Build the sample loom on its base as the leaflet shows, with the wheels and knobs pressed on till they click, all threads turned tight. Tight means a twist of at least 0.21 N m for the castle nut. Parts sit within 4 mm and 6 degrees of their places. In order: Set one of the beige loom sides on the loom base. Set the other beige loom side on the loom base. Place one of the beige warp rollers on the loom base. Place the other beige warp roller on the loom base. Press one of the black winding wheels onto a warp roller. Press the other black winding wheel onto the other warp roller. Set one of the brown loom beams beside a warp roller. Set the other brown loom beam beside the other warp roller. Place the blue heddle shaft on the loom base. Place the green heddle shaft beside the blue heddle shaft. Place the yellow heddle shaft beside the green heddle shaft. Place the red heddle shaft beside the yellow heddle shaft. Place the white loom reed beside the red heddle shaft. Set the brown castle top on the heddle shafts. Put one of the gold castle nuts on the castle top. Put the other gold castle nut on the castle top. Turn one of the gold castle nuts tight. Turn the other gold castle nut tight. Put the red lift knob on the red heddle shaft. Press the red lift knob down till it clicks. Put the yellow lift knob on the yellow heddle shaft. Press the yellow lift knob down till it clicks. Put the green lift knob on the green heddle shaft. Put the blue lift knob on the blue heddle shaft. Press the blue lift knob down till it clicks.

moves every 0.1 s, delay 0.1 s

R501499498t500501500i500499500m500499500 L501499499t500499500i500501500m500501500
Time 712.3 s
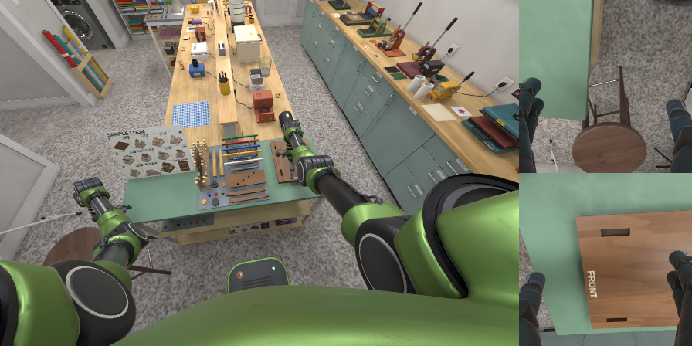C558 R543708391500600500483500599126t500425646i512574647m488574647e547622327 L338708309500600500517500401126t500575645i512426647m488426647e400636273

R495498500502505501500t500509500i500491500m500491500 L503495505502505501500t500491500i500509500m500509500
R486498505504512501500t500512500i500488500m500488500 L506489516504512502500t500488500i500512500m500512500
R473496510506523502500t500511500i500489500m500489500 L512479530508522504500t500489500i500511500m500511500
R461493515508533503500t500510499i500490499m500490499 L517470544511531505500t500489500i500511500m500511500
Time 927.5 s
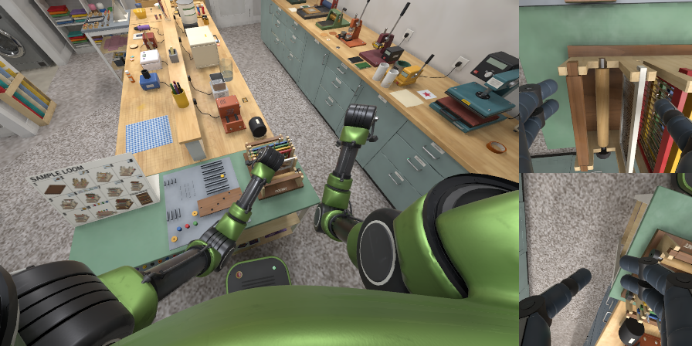C558 R594643378506598517426515434030t500476646i512523647m488523647e562647294 L505678363498600508478492597102t500562645i512442647m488442647e465647270

L457515480498498501500
L456517481498497500500
L457518482498497500500
L457519482498497500500
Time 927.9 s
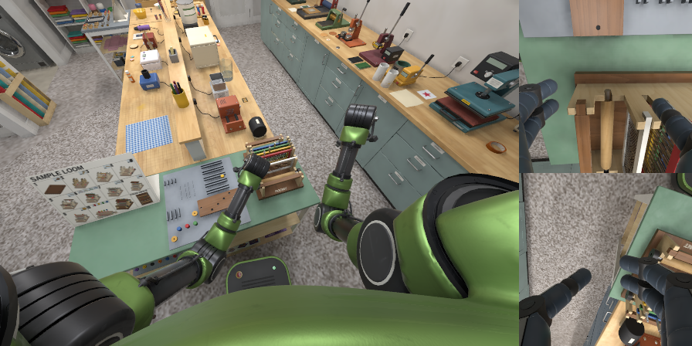C558 R594643378506598517426515434030t500476646i512523647m488523647e562647294 L491682356497600505476494597100t500559645i512442647m488442647e458651262

L458520483498497500500
L458521483498497500500
L458521484498497500500
L458522483498497500500
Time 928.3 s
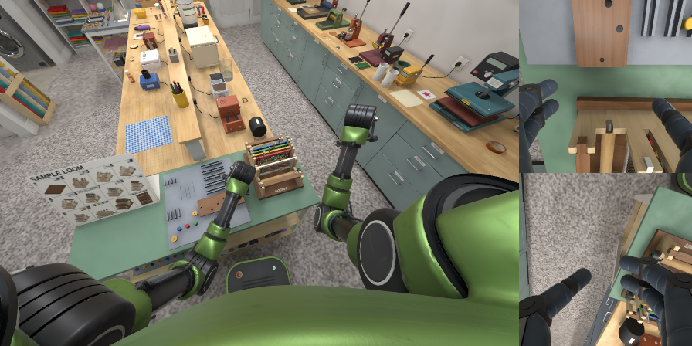C558 R594643378506598517426515434030t500476646i512523647m488523647e562647294 L478688351497600503473496596100t500559645i512442647m488442647e452654255

L459523483498497500500
L459523483498497500500
L460524484
L461524484499497500500
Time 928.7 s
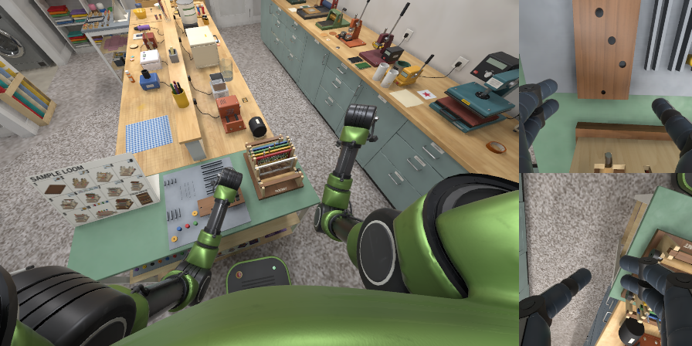C558 R594643378506598517426515434030t500476646i512523647m488523647e562647294 L466695346498600501470498595100t500559645i512442647m488442647e448655248

L464524485499497500500
L468523486500497499500
L474522488500497499500
L479520490501498498500
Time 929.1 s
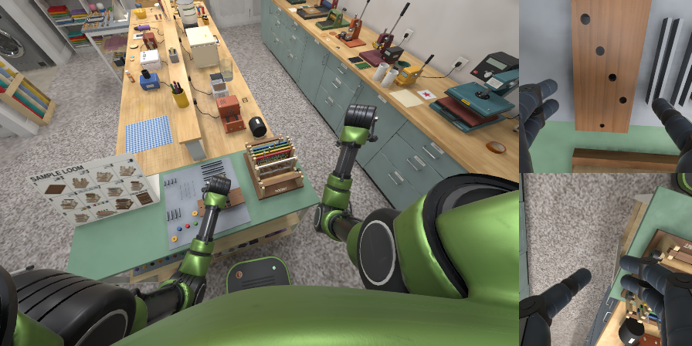C558 R594643379506598517426515434030t500476646i512523647m488523647e562647294 L455703342498600499467500595100t500559645i512442647m488442647e445656241

L486519493
L491517496
L496512497
hold
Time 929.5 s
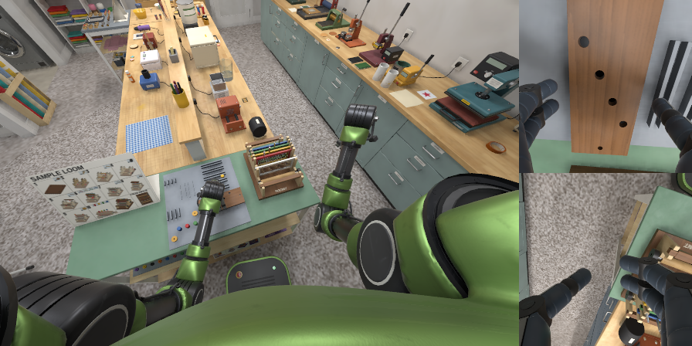C558 R594643379506598517426515434030t500476646i512523647m488523647e562647294 L450709340500600500466500594100t500559645i512442647m488442647e444656238

hold
hold
L500500499
hold
L500501499
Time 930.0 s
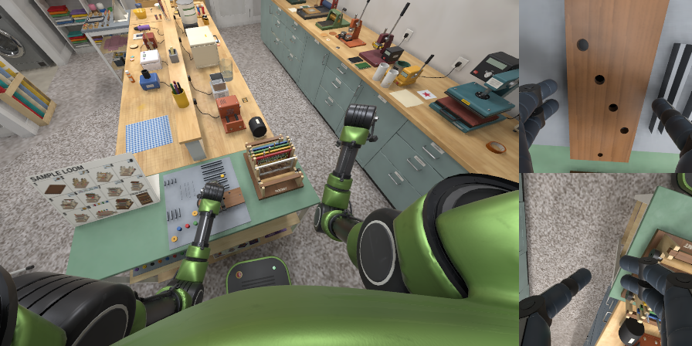C558 R594643379506598517426515434030t500476646i512523647m488523647e562647294 L449711340500600500466500594100t500559645i512442647m488442647e444656237

L500506500
L500512500
L500517500
L500518499
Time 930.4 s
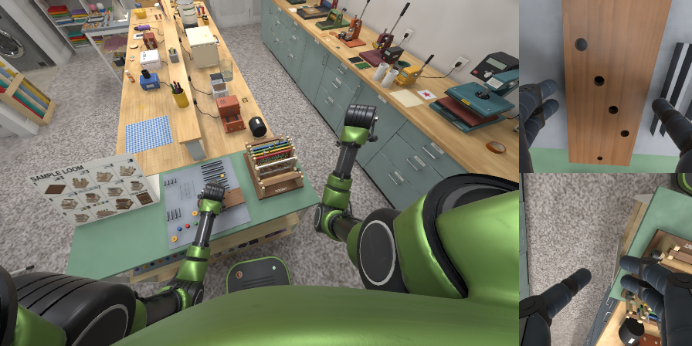C558 R594643379506598517426515434030t500476646i512523647m488523647e562647294 L449713340500600500466500594100t500559645i512442647m488442647e444656237

L500513499
hold
hold
Lt500495500i500504500m500504500
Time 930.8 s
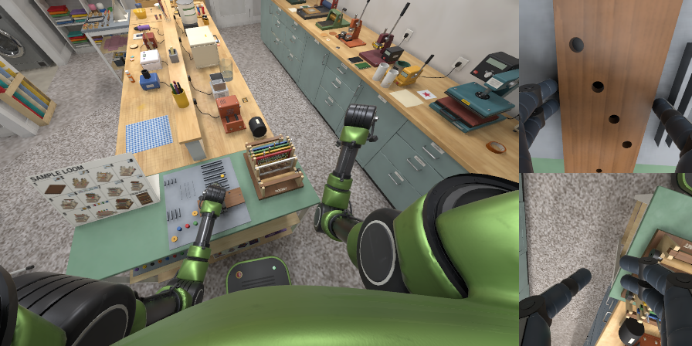C558 R594643379506598517426515434030t500476646i512523647m488523647e562647294 L449717340500600500466500594100t500559645i512442647m488442647e444656237

Li500505500m500505500
Lt500494500i500505500m500505500
Lt500499500i500505500m500505500
Lt500499500i500501500m500501500
Lt500493501i500504501m500504501
Lt500487501i500508501m500508501
Lt500483500i500511500m500511500
Lt500485500i500511500m500512500
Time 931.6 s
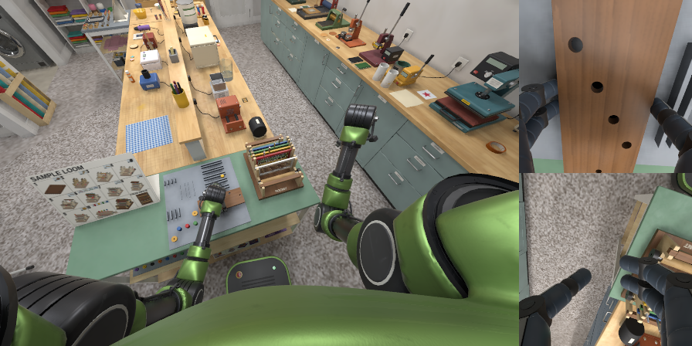C558 R594643379506598517426515434030t500476646i512523647m488523647e562647294 L449717340500600500466500594091t500554645i512447647m488447647e444656238

Li500512500
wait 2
R495507505499507505500t500502500i500499500m500499500 L501486500
R489515512498515510500t500510497i500493498m500493498 L504470503499501500500
R481526522497525516500t500504500i500497500m500496500 L512450510499502499500
R476534529496532521500t500508497i500494498m500494498 L522436517499503499500
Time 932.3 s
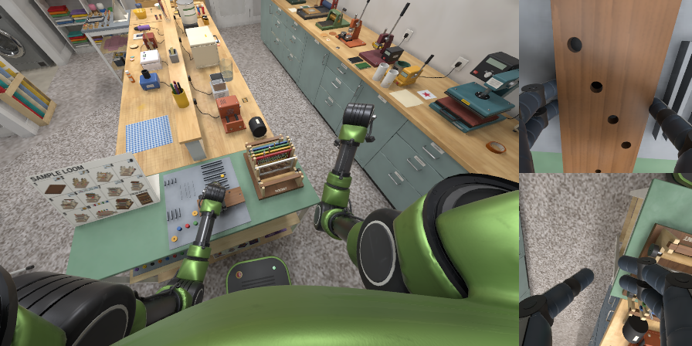C558 R593645380503599516422512438025t500479645i512521646m488522646e562647296 L450714340500600500466500594089t500553645i512447647m488447647e444656238

R472539534495538524500t500517492i500486495m500486495 L531429523499504498500
R469542535493541526500t500502500i500498500m500498500 L537426528500505498500
R468543535492543526500t500506498i500495499m500495499 L542427531500505498500
R468544534490543526500t500489505i500507503m500507503 L545429534501504497500
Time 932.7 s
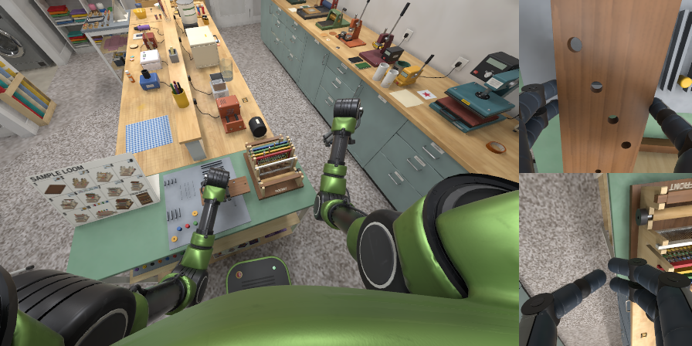C558 R584656389484598513405489470002t500492640i512511643m488511643e562642303 L458695346501600499469501595089t500553645i512447647m488447647e446655247

R467543533489543526500 L548434539501503497500
R467542532488543526500 L551440544
R466540529486543526500t500496501 L554450550
R466538526485543526500 L558460554500499500500
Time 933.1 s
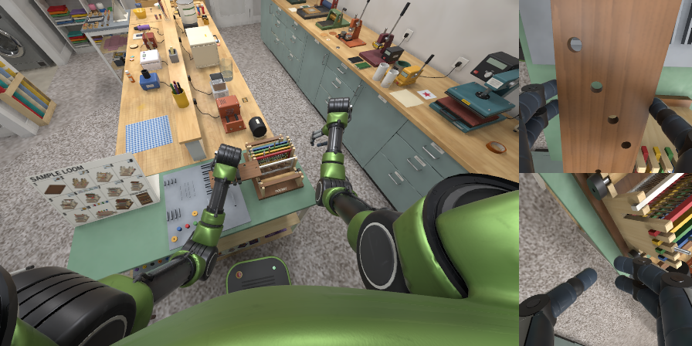C558 R572671401461591514411459521018t500482645i512517646m488517646e564635313 L474672360503600500473501596089t500553645i512447647m488447647e452651264

R466534521483542525500 L562471557
R466530516481542524500 L565479558501498501500
R467524510479542523500 L567484557
R468519505477541521500 L567488556502498501500
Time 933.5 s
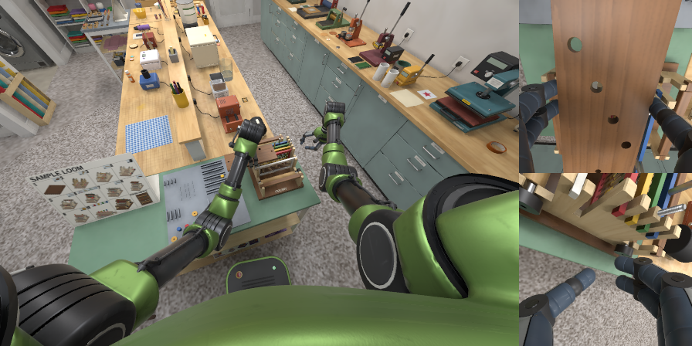C559 R562682408446582519443447563020t500481645i512518646m488518646e565627322 L492664377503600500472501596089t500553645i512447647m488447647e463641283

R472514500477538518500 L563491553502499501500
R476510496478533515500 L557494547502498501500
R479510493483525510500 L542501535501499501500
R482510493489516506500 L527507522500499501500
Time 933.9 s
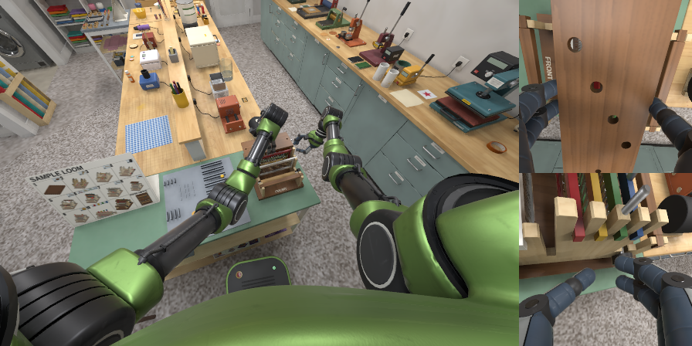C559 R553687409439576523483459590020t500481645i512518646m488518646e567619328 L512662394501600500470500595089t500553645i512447647m488447647e476624299

R486509493 L513509510500499501500
R491504495498504502500
hold
hold
